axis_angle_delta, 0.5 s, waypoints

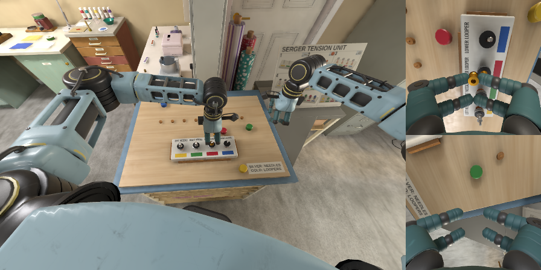R 563 -173 115, 0 0 -100, 100 8 0, 28, tips 19 -22 109, 19 22 109, -19 22 109, -19 -21 109. L 422 68 88, 0 1 -100, -94 -35 0, 9, tips 19 13 109, 19 -13 109, -19 -8 106, -19 8 106. Base. Head 15 57. Camera 123 18 560, 53 14 -84, 26 -96 0

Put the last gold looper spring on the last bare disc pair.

right position: 0.0 -0.1 0.0; gripper: 2.8; thumb: 0.0 0.0 0.0; index: 0.0 0.0 0.0; middle: 0.0 -0.1 0.0; ring: 0.0 0.1 0.0
left position: -0.3 -5.7 -0.2; rotation: -0.32 -0.01 -0.95 1.6; gripper: 0.0; thumb: 0.0 -0.3 -0.2; index: 0.0 0.6 -0.3; middle: 0.0 0.0 0.0; ring: 0.0 0.0 0.0
base: 0.0 0.0 0.0
